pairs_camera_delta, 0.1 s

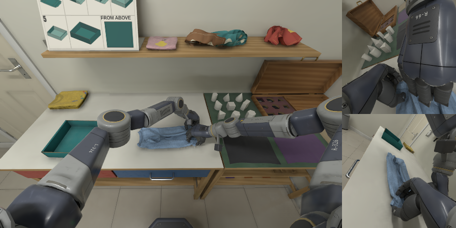R 122 150 726, -14 64 76, -90 -41 18, 30, tips 14 24 124, 21 69 126, 4 69 125, -13 70 122, -27 73 110. L 117 78 799, -5 71 70, -91 26 -32, 31, tips 14 -24 124, 21 -70 125, 4 -70 125, -13 -70 122, -27 -73 109. Base. Head 0 46. Camera 1444, 0 -70 -72

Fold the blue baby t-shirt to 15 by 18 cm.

R: position x=+0 y=+2 z=+2 rotation rx=-0.1 ry=-0.1 rz=+0.1 grip=-1 thumb thumb_x=+1 thumb_y=+2 thumb_z=+0 index index_x=+0 index_y=-2 index_z=+0 middle middle_x=+0 middle_y=-2 middle_z=+0 ring ring_x=+0 ring_y=-2 ring_z=+0 little little_x=+0 little_y=-2 little_z=+0 | L: position x=+0 y=+1 z=+1 rotation rx=-0.2 ry=-0.1 rz=+0.0 grip=-1 thumb thumb_x=+1 thumb_y=-1 thumb_z=+0 index index_x=+0 index_y=+2 index_z=+0 middle middle_x=+0 middle_y=+2 middle_z=+0 ring ring_x=+0 ring_y=+2 ring_z=+0 little little_x=+0 little_y=+2 little_z=+0 | base forward=+0 left=+0 turn_left=+0.0 | head pan=+0.0 tilt=-0.1
